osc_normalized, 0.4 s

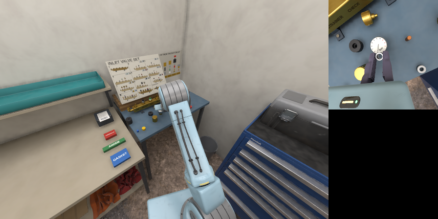R 727 13 902, 64 4 -76, 6 -100 0, 16. Head -13 38. Camera 23 165 1460, 76 -18 -62, -23 -97 0

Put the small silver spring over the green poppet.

[0.472, 0.235, 0.164, -0.008, 0.006, 0.040, 1.00, 0.000, 0.000]
